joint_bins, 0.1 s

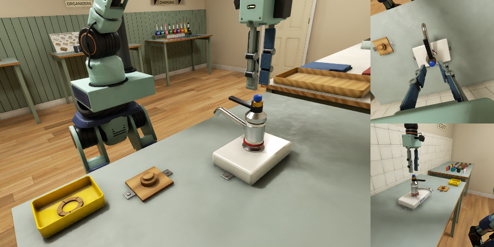R joints -21 34 -8 74 5 72 13, 585 155 233, 1 0 -100, 1 100 0, 40. Torso joints 385. Base. Camera 862 -307 374, -70 57 -44, 65 75 -6

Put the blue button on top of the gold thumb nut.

126 119 128 134 127 131 129 74 128 128 128 128
